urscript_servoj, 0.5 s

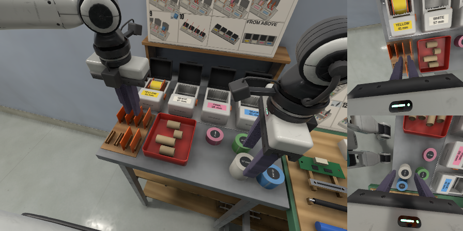R joints 118 36 -109 122 -72 77 -7, 356 -121 79, 0 0 -100, 100 -6 0, 66. L joints 113 47 -108 110 102 -83 57, 438 203 85, 5 0 -100, -6 -100 0, 16. Torso joints 283. Base. Head 12 49. Camera 146 17 426, 65 14 -75, 21 -98 0
servoj([2.0529, 0.6275, -1.9084, 2.1228, -1.2553, 1.3369, -0.1178]) # right
rq_move(124) # right
servoj([1.9735, 0.8117, -1.8763, 1.9221, 1.7829, -1.4499, 1.0026]) # left
rq_move(223) # left
set_torso([0.283])
set_base([0.000, 0.000, 0.0000])
set_head([0.2130, 0.8479])

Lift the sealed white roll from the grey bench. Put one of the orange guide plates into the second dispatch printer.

servoj([2.0525, 0.6264, -1.9094, 2.1233, -1.2572, 1.3364, -0.1162]) # right
servoj([1.9930, 0.9382, -1.8932, 2.1882, 1.7373, -1.4296, 1.1463]) # left
set_base([0.000, 0.000, -0.0002])
